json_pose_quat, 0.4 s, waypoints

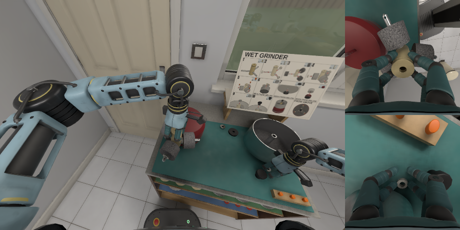R 307 -484 848, -5 -1 -100, -17 99 0, 16, tips 19 -15 130, 19 16 130, -19 19 131, -19 -20 131. L 387 -20 1070, 0 1 -100, -92 40 0, 18, tips 19 18 130, 19 -17 130, -19 -16 130, -19 16 130. Base. Camera 135 -3 1443, 68 -1 -73, -1 -100 0
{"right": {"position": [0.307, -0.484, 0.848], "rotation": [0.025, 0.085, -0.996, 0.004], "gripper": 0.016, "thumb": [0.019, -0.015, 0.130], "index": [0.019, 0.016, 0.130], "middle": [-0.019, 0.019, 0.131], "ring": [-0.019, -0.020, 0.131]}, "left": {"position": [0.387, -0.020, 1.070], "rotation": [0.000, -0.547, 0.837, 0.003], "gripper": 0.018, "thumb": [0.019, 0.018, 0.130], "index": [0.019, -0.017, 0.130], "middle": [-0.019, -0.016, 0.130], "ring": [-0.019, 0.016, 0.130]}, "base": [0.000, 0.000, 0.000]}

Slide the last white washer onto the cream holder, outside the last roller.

{"right": {"position": [0.304, -0.486, 0.849], "rotation": [0.026, 0.085, -0.996, 0.004], "gripper": 0.014, "middle": [-0.019, 0.016, 0.130], "ring": [-0.019, -0.016, 0.130]}, "left": {"position": [0.387, -0.020, 1.075], "gripper": 0.003, "thumb": [0.017, -0.008, 0.116], "index": [0.027, 0.022, 0.103], "middle": [-0.011, 0.021, 0.105], "ring": [-0.011, -0.021, 0.105]}}
